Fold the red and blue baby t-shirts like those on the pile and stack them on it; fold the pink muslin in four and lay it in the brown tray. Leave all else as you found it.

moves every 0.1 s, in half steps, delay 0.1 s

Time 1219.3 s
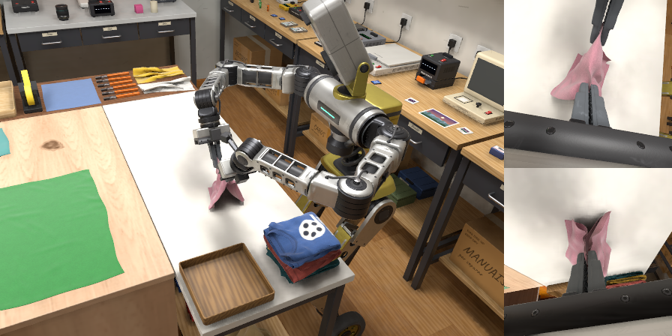C536 R482708537522587456589500545003e483670631 L491705518474582551589501545002e566664451

R498456496497500505500 L502460497487500499500
R499458497497500505500 L502460497486500500500
R500460496498500503500 L500460496487500501500
R500462496498500503500 L500462496490500501500e494464510
R500468496498500503500 L499466497491500499500
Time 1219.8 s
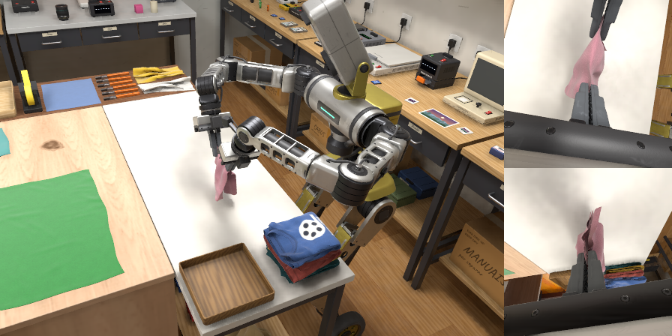C536 R482697536518587454589505545003e483666631 L492694517474587541589506545002e565655453

R502476497498500503500 L499472497493500500500
R502486497 L499484497496500500500
hold
R500500500
hold
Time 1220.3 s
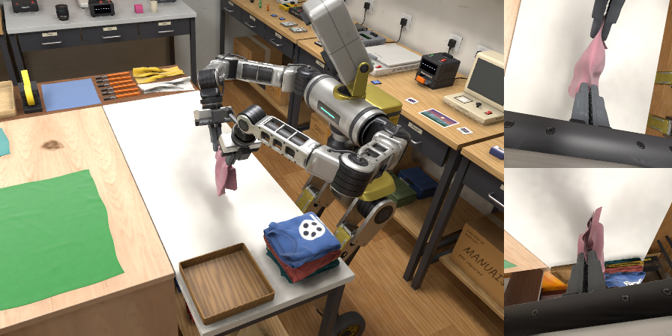C536 R482693535517587453589507545003e483664630 L492690516474589538589507544002e564651454

hold
hold
hold
hold
hold
R501500487498500503500 L503498485498500503500
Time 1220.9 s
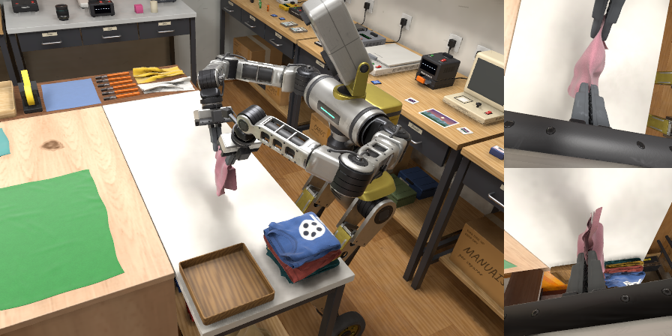C536 R482694535517587453589507545003e483664630 L492691516474589538589507544002e564651454

R504498472496500507500 L505498470497500508500
R506498461496500509500 L504498460496500509500
R506498457495502511500 L506500457495500508500
R504498453492502512500e496486466 L506498454494500510500
R505496448492500512500e496488462 L506498449494500513500
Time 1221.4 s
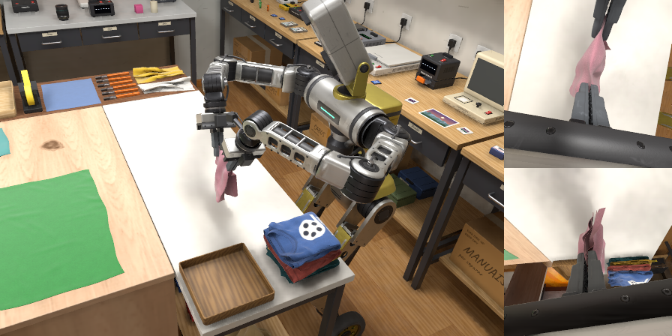C536 R483693526511586450589515544003e482664625 L493690507468588535589515544002e570652450

R505496444494500513500 L505498444494500513500
R505498441493500515500 L506498439494500513500
R506496439491500513500 L504496438491500513500
R504498438491500513500 L505498437491498513500e544504483
R503498436492500516500 L503500433493498515500e546504484
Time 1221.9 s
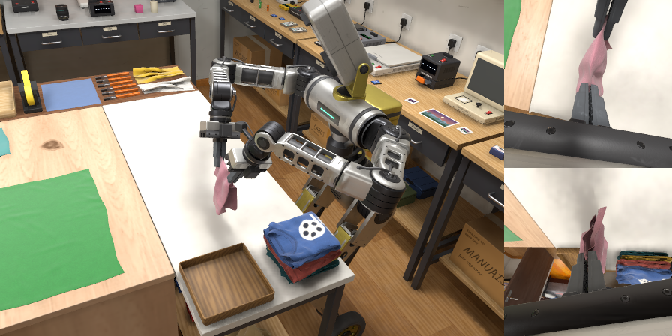C536 R484692511501583444586528543003e481661613 L494689491457585529586529542002e581655445

R503498433491500518500 L504500431492500516500
R501500432492500516500 L502500430492500516500
R501500432492500516500 L502498430492500516500
R500498429490500515500 L500500429490500515500
R499498428490500515500 L499500428490500515500
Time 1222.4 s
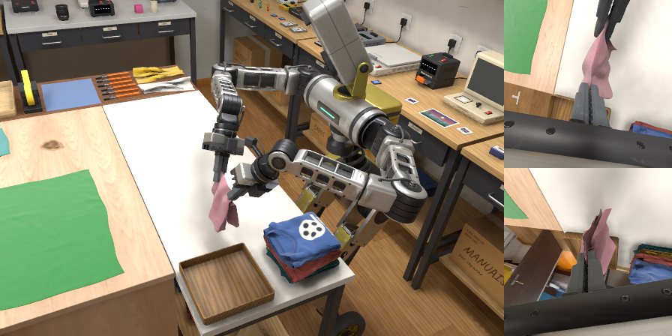C536 R485692492489578439581543540003e482660598 L495689472445580524580544540002e593658441

R498500430492500516500 L497500427492500516500
R498500430491502518500 L497500427492500516500
R496498429491502518500 L496500429492498516500
R494498432492500516500 L495500430493498515500
R493500434493500515500 L496500433493500515500
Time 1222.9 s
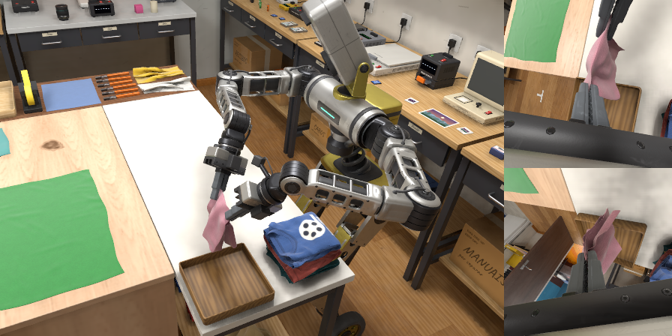C536 R484692473477571433573558536003e487660582 L494689453433572517573558537002e601662440

R492500435491500513500 L493500436493500515500
R492500438491500513500 L492500438493500515500
R492500442493500515500 L493500441491500513500
R492502445493500515500 L493502444493498515500
R492506450491500513500 L493504448493498515500
